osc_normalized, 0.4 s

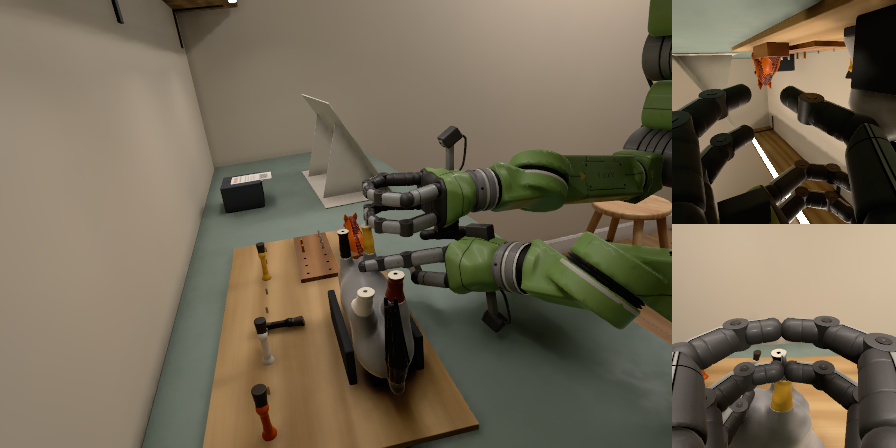R 566 -204 176, 99 -14 3, -14 -99 0, 0, tips 19 -8 130, 18 5 130, -18 7 130, -18 -8 131. L 488 -214 80, 32 -92 -21, 95 32 6, 21, tips 18 4 145, 18 -33 147, -18 -33 146, -18 109 122. Base. Camera 733 260 359, -24 -89 -38, -94 31 -12

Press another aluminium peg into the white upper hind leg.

[0.000, 0.000, 0.000, 0.000, 0.000, 0.000, 0.78, 0.000, -0.050, 0.006, 0.000, 0.077, 0.016, 0.000, 0.068, 0.010, 0.000, -0.064, 0.011, 0.000, 0.000, 0.000, 0.000, 0.000, 0.000, 0.66, 0.000, 0.000, 0.000, 0.000, 0.000, 0.000, 0.000, 0.000, 0.000, 0.000, 0.000, 0.000, 0.000, 0.000, 0.000]
